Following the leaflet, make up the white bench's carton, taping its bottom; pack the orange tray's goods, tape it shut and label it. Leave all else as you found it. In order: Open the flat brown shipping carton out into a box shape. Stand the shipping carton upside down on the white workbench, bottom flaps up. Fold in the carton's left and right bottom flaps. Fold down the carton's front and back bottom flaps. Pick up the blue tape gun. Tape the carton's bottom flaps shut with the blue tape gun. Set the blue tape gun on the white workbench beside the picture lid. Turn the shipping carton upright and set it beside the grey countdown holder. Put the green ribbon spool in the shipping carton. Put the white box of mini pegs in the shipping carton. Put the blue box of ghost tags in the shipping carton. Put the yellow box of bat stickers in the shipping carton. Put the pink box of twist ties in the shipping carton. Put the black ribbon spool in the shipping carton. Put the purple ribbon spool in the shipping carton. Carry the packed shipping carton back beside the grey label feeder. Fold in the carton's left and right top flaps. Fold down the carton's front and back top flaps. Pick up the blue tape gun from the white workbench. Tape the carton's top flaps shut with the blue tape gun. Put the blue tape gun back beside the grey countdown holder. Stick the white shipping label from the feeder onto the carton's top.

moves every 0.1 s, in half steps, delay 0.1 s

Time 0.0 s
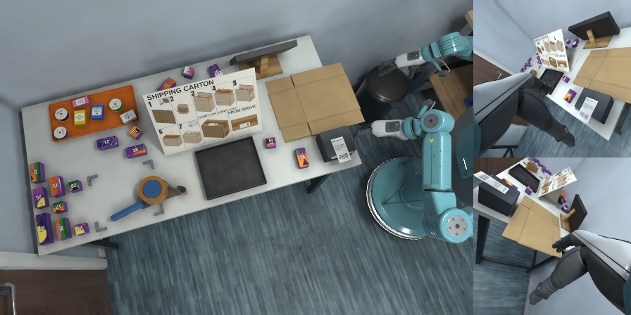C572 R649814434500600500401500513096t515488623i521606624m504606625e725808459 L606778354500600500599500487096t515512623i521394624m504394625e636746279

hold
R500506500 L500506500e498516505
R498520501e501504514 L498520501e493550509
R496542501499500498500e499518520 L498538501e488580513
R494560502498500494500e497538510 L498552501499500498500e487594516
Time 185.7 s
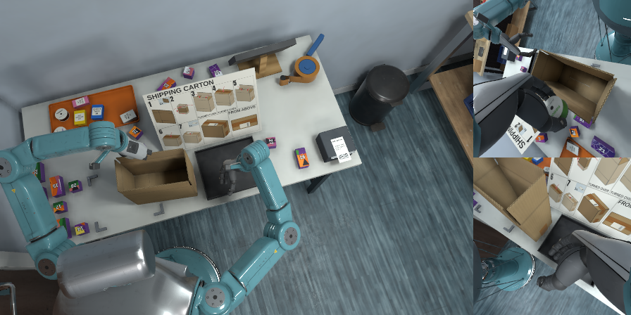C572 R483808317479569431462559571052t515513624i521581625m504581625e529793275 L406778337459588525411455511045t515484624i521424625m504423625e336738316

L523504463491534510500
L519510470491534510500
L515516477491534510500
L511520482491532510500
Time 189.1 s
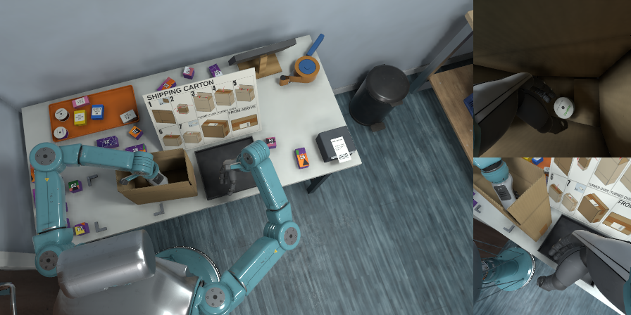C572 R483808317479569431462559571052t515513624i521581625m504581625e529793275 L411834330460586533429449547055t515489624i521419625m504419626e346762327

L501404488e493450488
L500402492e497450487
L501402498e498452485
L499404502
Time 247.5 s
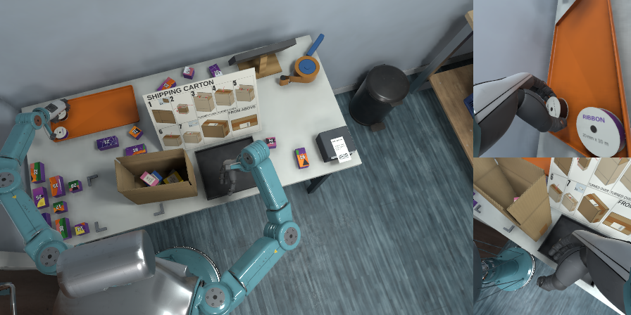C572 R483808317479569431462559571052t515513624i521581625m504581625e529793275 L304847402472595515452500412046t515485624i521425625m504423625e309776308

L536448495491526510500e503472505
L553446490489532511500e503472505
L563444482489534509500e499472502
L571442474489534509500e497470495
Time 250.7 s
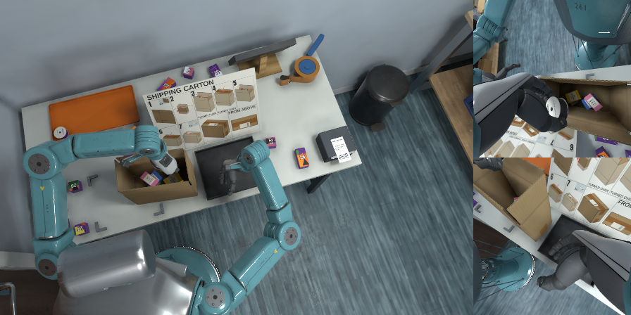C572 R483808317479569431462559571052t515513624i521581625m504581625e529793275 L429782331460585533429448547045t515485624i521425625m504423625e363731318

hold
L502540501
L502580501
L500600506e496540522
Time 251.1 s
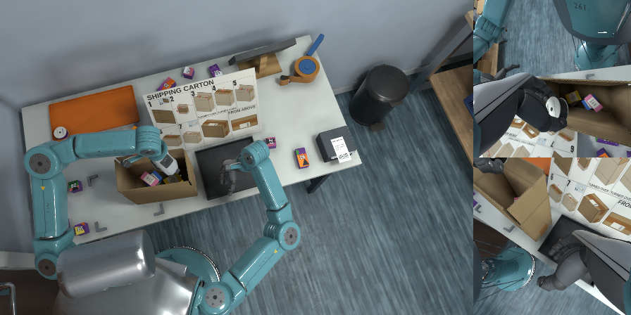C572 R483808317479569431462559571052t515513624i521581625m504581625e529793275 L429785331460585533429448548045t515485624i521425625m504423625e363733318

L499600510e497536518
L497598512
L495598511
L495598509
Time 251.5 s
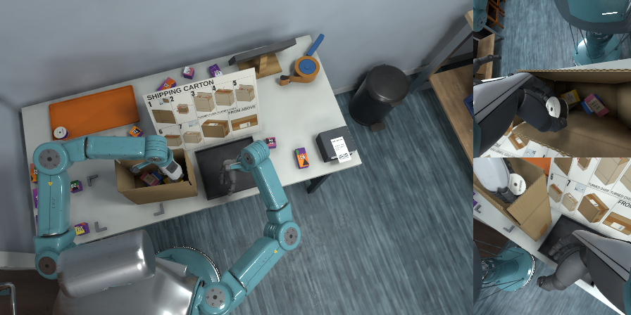C572 R483808317479569431462559571052t515513624i521581625m504581625e529793275 L429806333460585533429448548045t515485624i521425625m504423625e363742323

L496594507e506542514
L499578504
L500560500
L500542500
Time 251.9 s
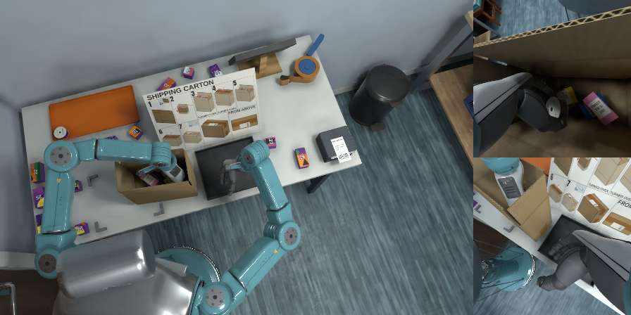C572 R483808317479569431462559571052t515513624i521581625m504581625e529793275 L428826334460585533429448548045t515485624i521425625m504423625e365751326

L500526500
hold
L501502498
hold
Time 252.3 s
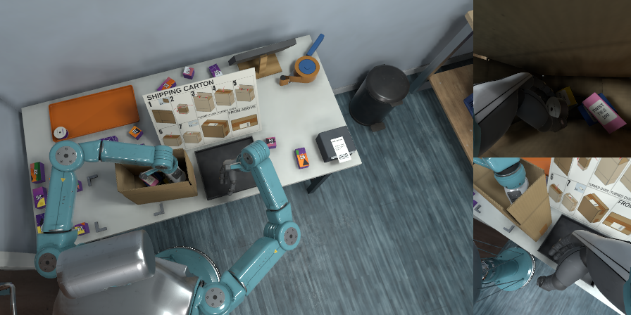C572 R483808317479569431462559571052t515513624i521581625m504581625e529793275 L428832334460585533429448548045t515485624i521425625m504423625e365754327

Lt502488498i499508499
Lt501491499i499506500m500504500
Lt500497500i500502500m500501500
L500498500t499501500i501500500m500499500
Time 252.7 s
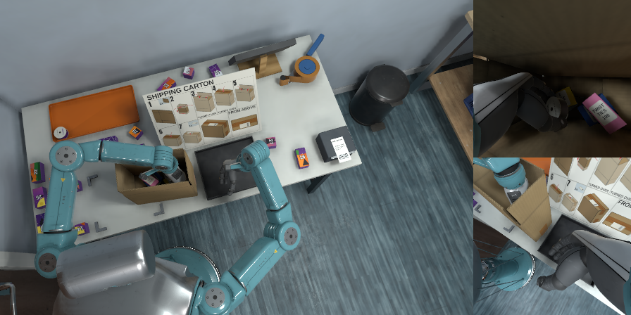C572 R483808317479569431462559571052t515513624i521581625m504581625e529793275 L428832334460586533429448548046t516485624i521424626m504423626e365754327

L500496500t499501500i501499500m500499500
L500492500t500502500i500498500m500498500
L501478498t500502500i500497500m500497500
L502460494t500505500i500494500m500494500
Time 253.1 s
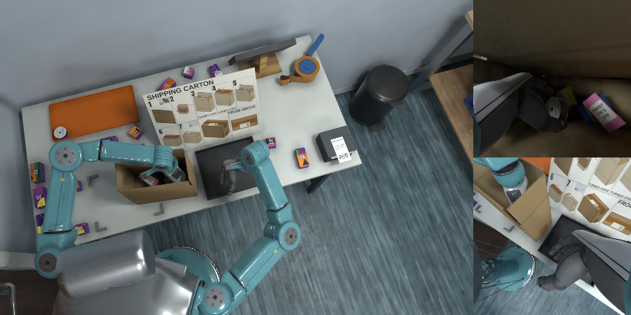C572 R483808317479569431462559571052t515513624i521581625m504581625e529793275 L428831334460586533429448548050t515487625i521422626m504422626e365754327

L501434496t500506500i500492500m500493500e491460489
Re500502500 L498414499e492452485
L500404500e488454484
L500404500t500501500e494458484
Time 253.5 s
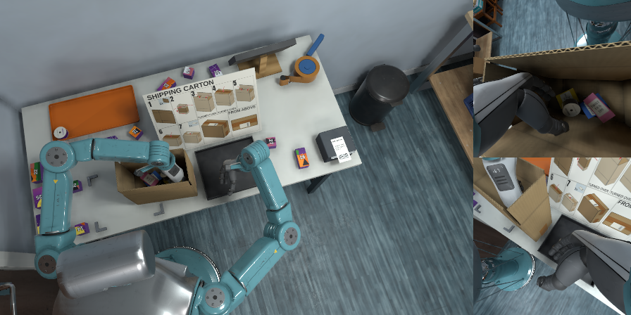C572 R483808317479569431462559571052t515513624i521581625m504581625e529793275 L428815333460586533429448548063t515492625i521415626m504415626e364747325

L502402501e495458482
L500402500e501460482
L500404500e501460480
L496406505500498500500
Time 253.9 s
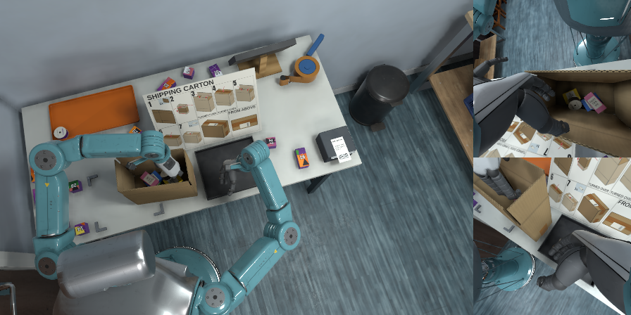C572 R483808317479569431462559571052t515513624i521581625m504581625e529793275 L428795333460586533429449548064t515493625i521414626m504414626e362738321

L473418524497486495500
L446436545494474490500
L422466559493470488500
L411494561494472490500e418514496
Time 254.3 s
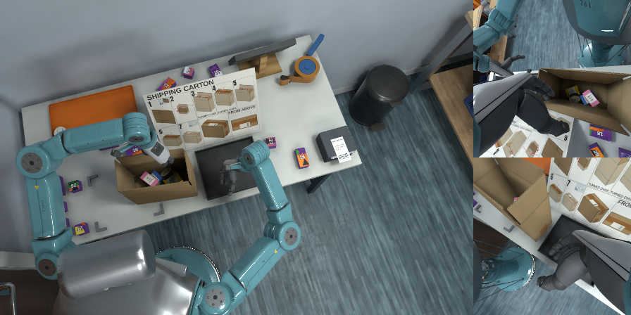C572 R483808317479569431462559571052t515513624i521581625m504581625e529793275 L421779339461588526421454540064t515493625i521414626m504414626e357733319

L407516558496474491500e419518494
L407526553498476491500
L407534551498478493500
L407540551498480493500
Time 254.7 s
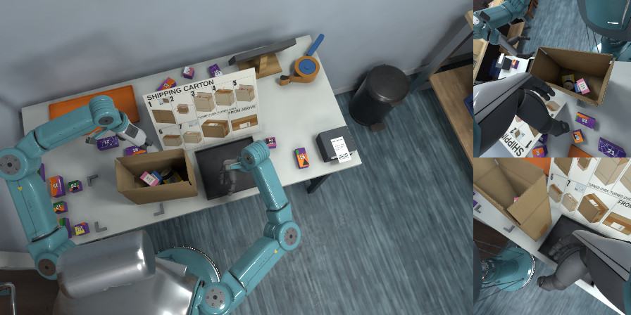C572 R483808317479569431462559571052t515513624i521581625m504581625e529793275 L401782351464592516412461525064t515493625i521414626m504414626e339738318

L410542550498480493500e437534487
L409544545498480493500e442532484
L409546544500480494500e445536483
L409548544500480494500e449538482
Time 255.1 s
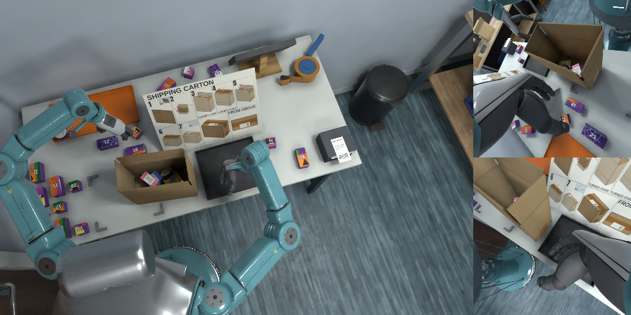C572 R483808317479569431462559571052t515513624i521581625m504581625e529793275 L381792361467594509407466512064t515493625i521414626m504414626e326746315

L410550542500482494500e455534482
L410552540500482494500e460534481
L411552538500480494500e465532482
L411556536500480494500e469530485
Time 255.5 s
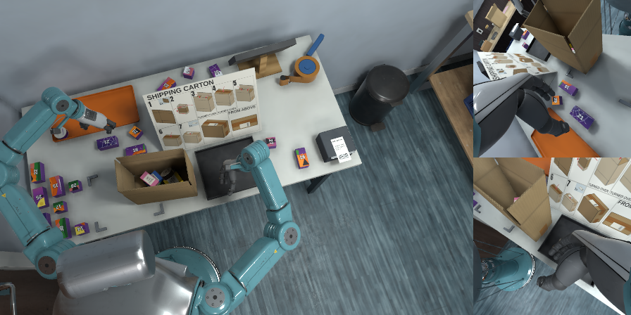C572 R483808317479569431462559571052t515513624i521581625m504581625e529793275 L362803369471596504404471499064t515493625i521414626m504414626e316753311

L411554536502478494500
L410556533502478494500
L410556531500478492500
L409558529500478492500
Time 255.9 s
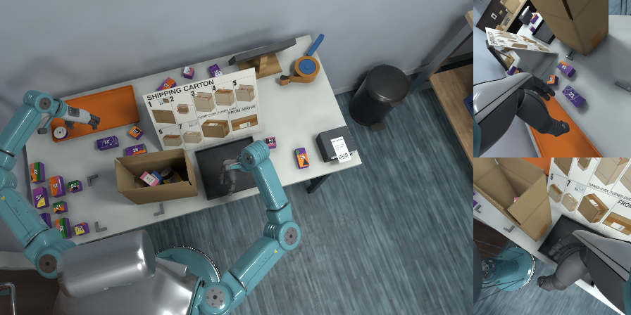C572 R483808317479569431462559571052t515513624i521581625m504581625e529793275 L343815376476597500404476483064t515493625i521414626m504414626e310760308

L410560525503476490500
L409560521503474490500
L408562516503472490500
L409562512503468488500e498530501
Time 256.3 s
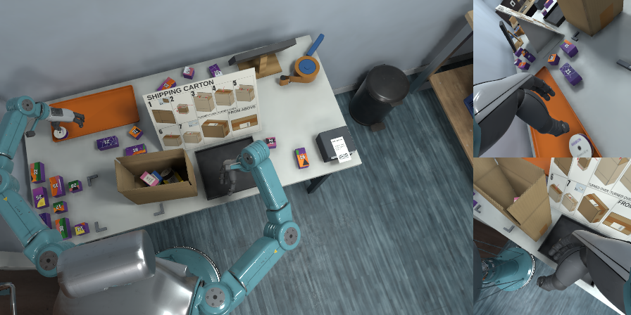C572 R483808317479569431462559571052t515513624i521581625m504581625e529793275 L324827381484599497407484466064t515493625i521414626m504414626e308768307

L414558505503466488500
L424550498503468488500
L454532496502480492500
L484512500
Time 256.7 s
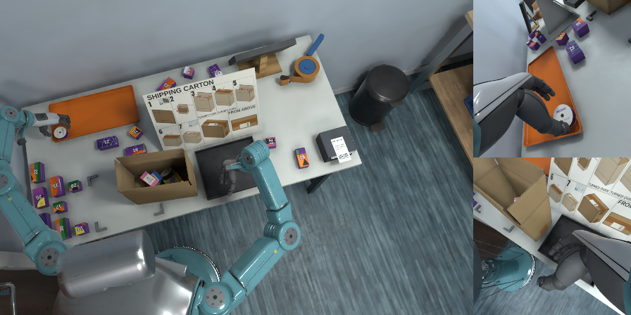C572 R483808317479569431462559571052t515513624i521581625m504581625e529793275 L307839381493600496417492445064t515493625i521414626m504414626e307775307

hold
hold
hold
hold
L500516500
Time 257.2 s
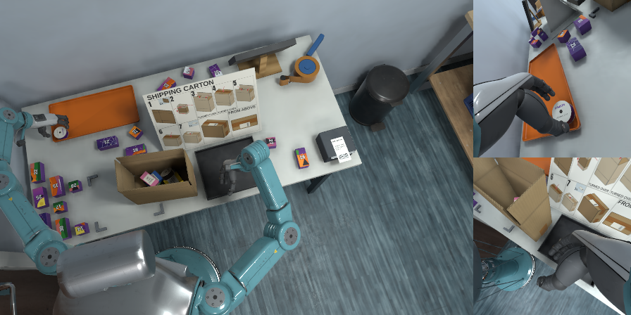C572 R483808317479569431462559571052t515513624i521581625m504581625e529793275 L306840381494600496417493444064t515493625i521414626m504414626e307776307

L500530500
L502534501
L500526500
L500518500
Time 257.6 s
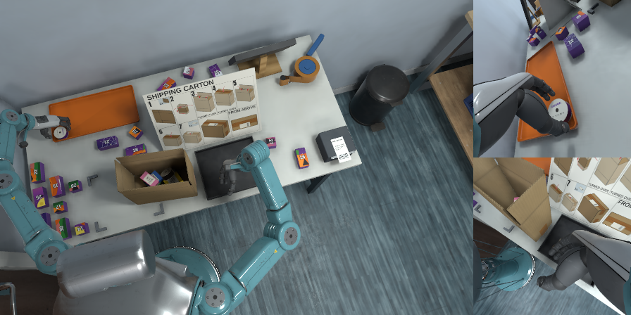C572 R483808318479569431462559571052t515513624i521581625m504581625e529793275 L306845381494600496417493444064t515493625i521414626m504414626e309778308

L500510500
L500504500
hold
hold
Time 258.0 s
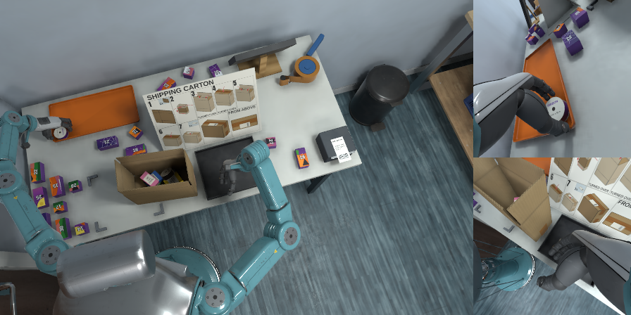C572 R483808317479569431462559571052t515513624i521581625m504581625e529793275 L306847381494600496417493444064t515493625i521414626m504414626e309780308

Lt500495500i500504500m500505500
hold
Li500504500m500505500
Lt500496500i500505500m500506500
Lt500496500i500505500m500506500
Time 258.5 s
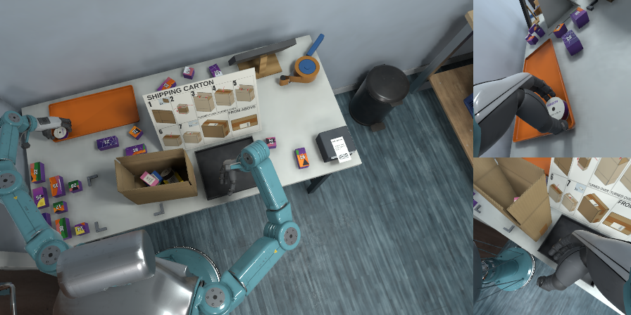C572 R483808317479569431462559571052t515513624i521581625m504581625e529793275 L306847381494600496417493444056t515489625i521418626m504419626e309780308

Lt500496500i500505500m500506500
Lt500496500i500505500m500506500
Lt500501500i500506500m500500499
Li500506500
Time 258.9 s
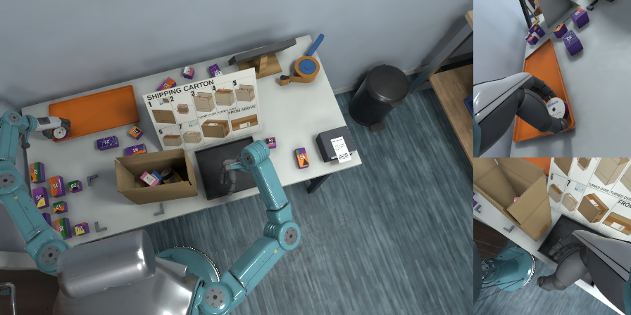C572 R483808317479569431462559571052t515513624i521581625m504581625e529793275 L306847381494600496417493444048t516487625i521424626m504424626e309780308

Lt500498499i500501499m500502499
Lt500491499i500502499m500504499
Lt500486499i499505499m500506500
Lt500486499i499507499
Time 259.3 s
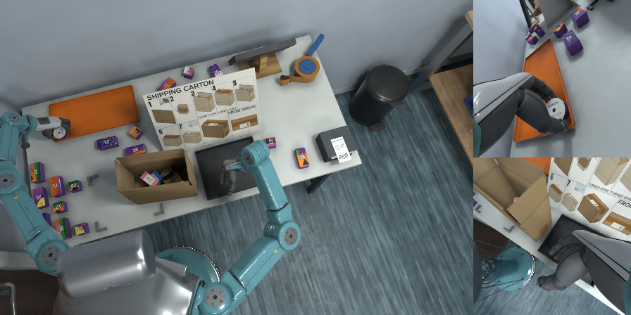C572 R483808317479569431462559571052t515513624i521581625m504581625e529793275 L306847381494600496417493444047t516487624i522426625m504425625e309780308

Li499508499m501506499
hold
Lm501507498
hold
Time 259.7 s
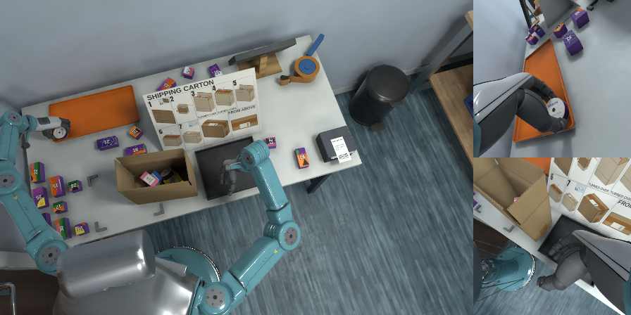C572 R483808317479569431462559571052t515513624i521581625m504581625e529793275 L306847381494600496417493444045t515486624i521426625m504425626e309780308

L500498500
L500492500
L500478500
L500460500
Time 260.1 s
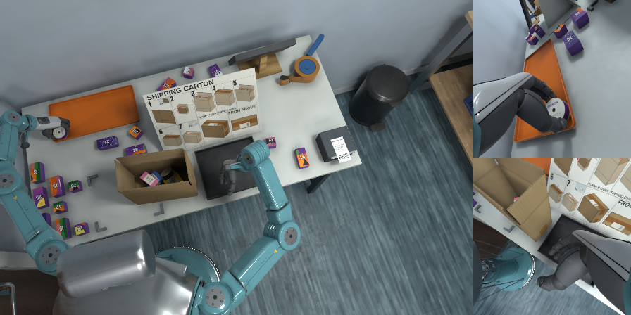C572 R483808317479569431462559571052t515513624i521581625m504581625e529793275 L306846381494600496417493444045t515486625i521427625m504425625e309779308

L514442502499508502500
L538432504498522508500
L563428503497530512500e507454506
L580428495499532512500
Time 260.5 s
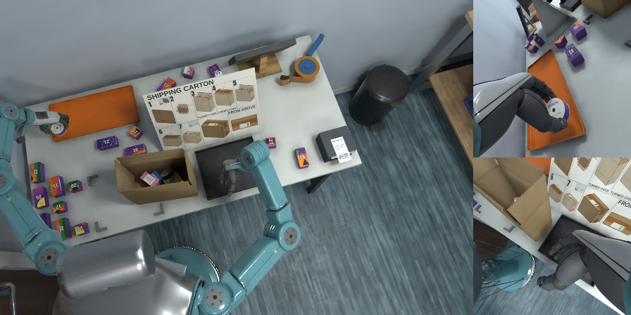C572 R483808317479569431462559571052t515513624i521581625m504581625e529793275 L312833382490599496412489453045t515486625i521427625m504425625e308774307

L585430486499532510500
L587434478499528510500
L590436475497526510500
L592440473498524508500e508468502
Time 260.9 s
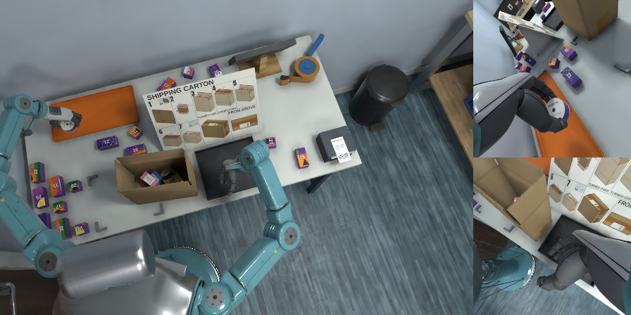C572 R483808317479569431462559571052t515513624i521581625m504581625e529793275 L329819379481598499405481473045t515486625i521427625m504425625e307765306

L593442472500524506500e511464505
L592446467500522506500
L594446466500522506500
L594450466500520508500
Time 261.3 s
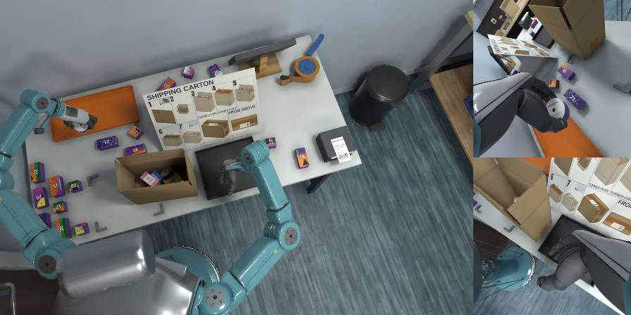C572 R483808317479569431462559571052t515513624i521581625m504581625e529793275 L349806373475597503404476490045t515486625i521427625m504425625e309758307

L595450464500520506500
L594454461500520506500e535466518
L594454461500520506500e541460517
L594456459500520506500e547462519
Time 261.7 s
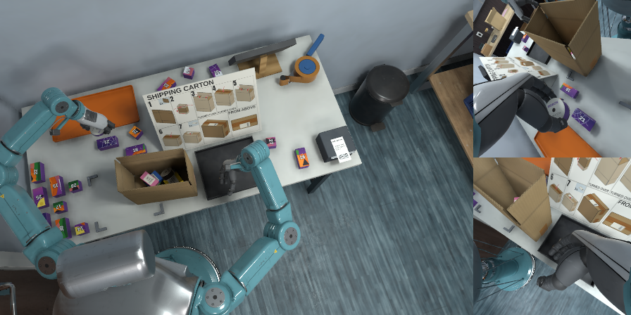C572 R483808317479569431462559571052t515513624i521581625m504581625e529793275 L369796365470595508405470504045t515486625i521427625m504425625e315752311

L595460458500520506500e550466520
L595460456500520506500e555466519
L594462451502520507500e561466519
L594466451502520507500e566466516
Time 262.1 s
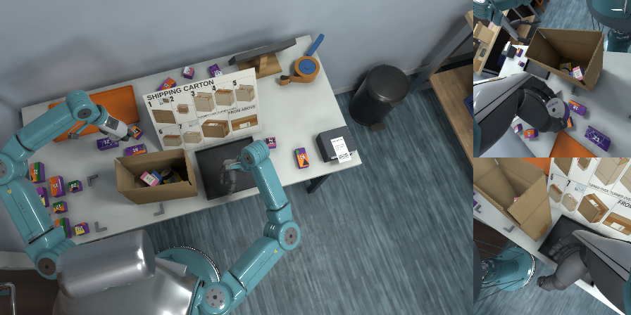C572 R483808317479569431462559571052t515513624i521581625m504581625e529793275 L389787356467593513408465518045t515486625i521427625m504425625e326744315

L596470452502520509500e575466514
L595472447502520509500e578464509
L594478443504522509500e579468505
L593484441504524509500e584476504
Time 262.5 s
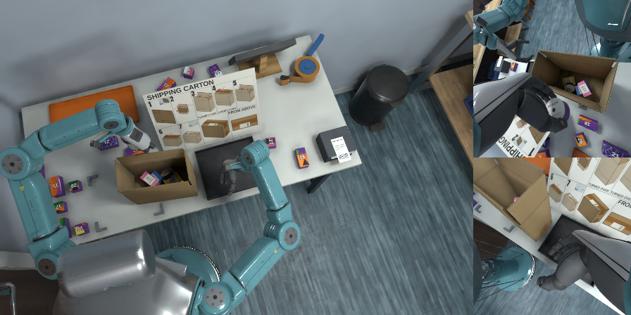C572 R483808317479569431462559571052t515513624i521581625m504581625e529793275 L410781345463591520415458531045t515486625i521427625m504425625e342737318

L588498437503528511500e583480500
L578514434505530514500e580486497
L556518447506526510500e559490496
L526510474
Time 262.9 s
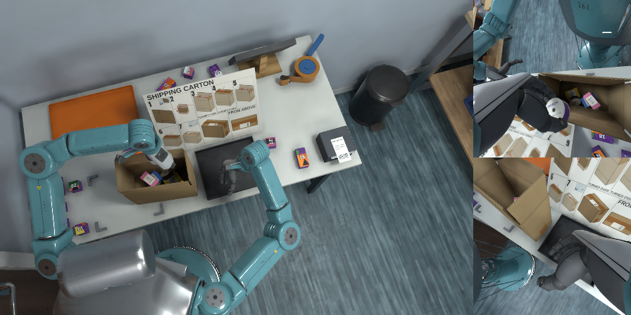C572 R483808317479569431462559571052t515513624i521581625m504581625e529793275 L427781333460586531427449546045t515486625i521427625m504425625e360732318

hold
L498502501500500500500
L500500500
hold
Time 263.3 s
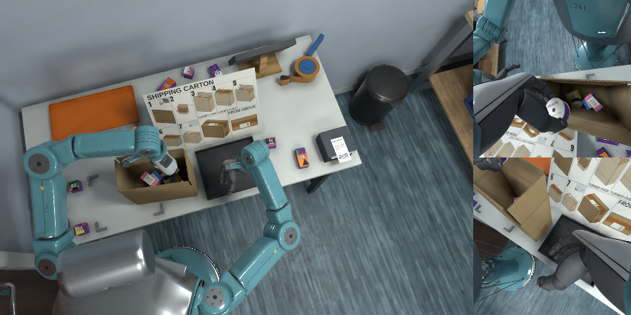C572 R483808318479569431462559571052t515513624i521581625m504581625e529793275 L429782331460585533429448547045t515486625i521427625m504425625e363732318

L502524501
L502566501t501487498i500507499m500507498
L501598504e499536520
L499608510e500540521
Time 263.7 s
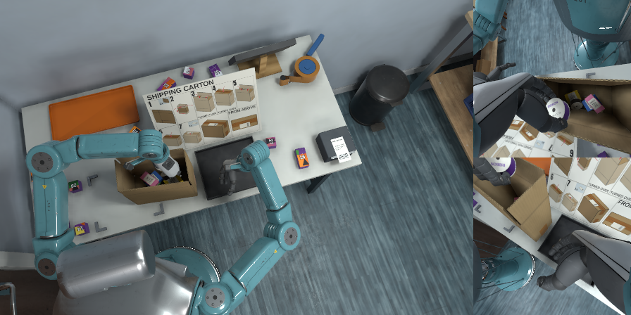C572 R483808317479569431462559571052t515513624i521581625m504581625e529793275 L429791331460585533429448547045t516486624i521427625m504425625e363734319

L497606512e500548523
L495606511e500548521
L495598509e502542517
L496582507e503538513
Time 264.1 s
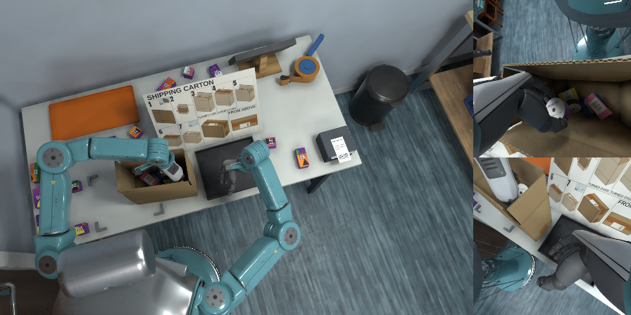C572 R483808317479569431462559571052t515513624i521581625m504581625e529793275 L429814333460585533429448547045t516486624i521427625m504425625e364744324

L499560504e506530510
L499540502
L500522500
hold
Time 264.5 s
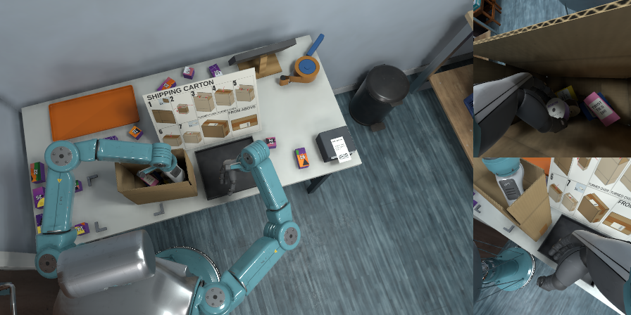C572 R483808318479569431462559571052t515513624i521581625m504581625e529793275 L428825334460585533429448547045t516486624i521427625m504425625e365750326

hold
hold
L502514501
L500528500
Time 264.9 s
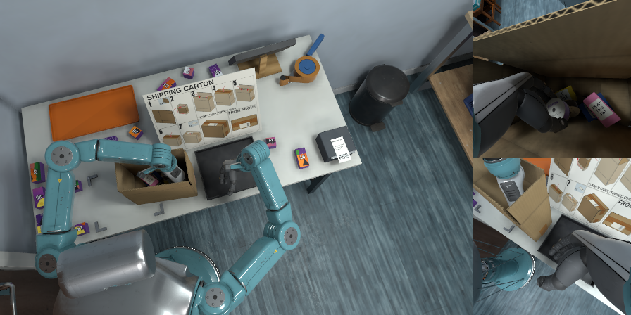C572 R483808317479569431462559571052t515513624i521581625m504581625e529793275 L428826334460585533429448547045t516486624i521427625m504425625e364751326

L500530500
L500522500
L500512500
hold
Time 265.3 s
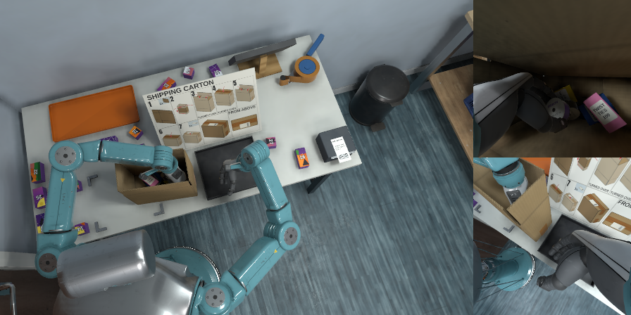C572 R483808317479569431462559571052t515513624i521581625m504581625e529793275 L428831334460585533429448547045t516486624i521427625m504425625e365754327

hold
hold
hold
R491502504512490503500t500501500i500499500m500499500e508492494 Lt500489499i500506499m500506498
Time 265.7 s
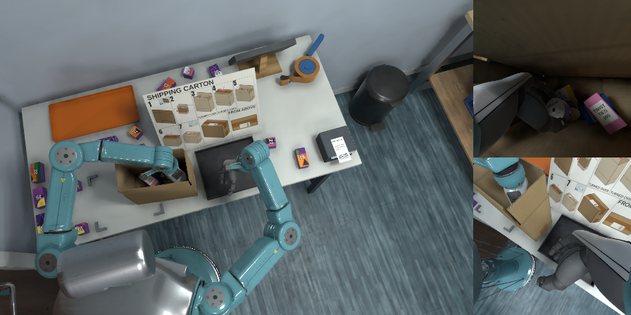C572 R483808317479569431462559571052t515513624i521581625m504581625e529793275 L428832334460585533429448547045t516486624i521427625m504425625e365754327

R482504505523480506500t500505500i500495500m500494500e518482488 L499500502t500495500i500503500m500503500
R478502506529476508500m500490500e520476487 L499498502t500501500i500499500m500499500
R479500507529478508500t500505500m500495500e518478488 L500494500t500501500
R478496506529476506500t500504500i500496500m500496500e510488492 L501480496t500501500i500498500m500498500
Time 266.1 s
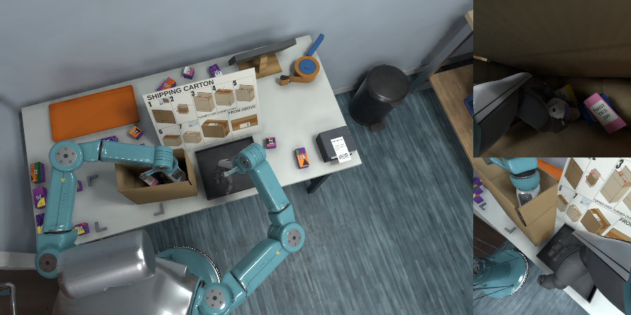C572 R480809319484579440450546574043t515517624i521577625m504574625e532790273 L428831334460585533429448547047t516487624i522426626m504425626e365754327

R478492506529476506500t500504500i500496500m500498500e503498497 L500460494t500502500i500498500m500498500
R476490506528476505500t500504500 L499434496t500504500i500496500m500496500
R476486506528476505500t500499500i500501500m500501500 L500412500t500507500i500490500m500491500e490454485
R476484506528476504500t500509499i500495500m500497500 L501404502t499504500e492452483
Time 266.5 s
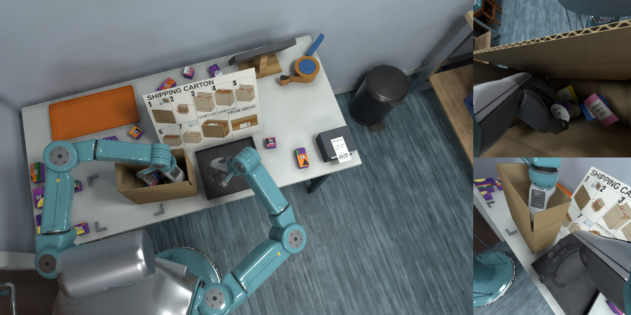C572 R475808321490589456435528571036t515521624i521573625m504571625e533789272 L428821333460585534429448547053t516490624i522422626m504421625e364750326

R476480506528474504500t500501500i500499500m500499500 L502402501t499501500e494458484
R474478505527474501500t500507499i500497500m500498500 L500404500e498460483
R474474505527474501500t500498500i500500501m500501500 L500402500e497458481
R474472503527474501500 L500402500e501460480
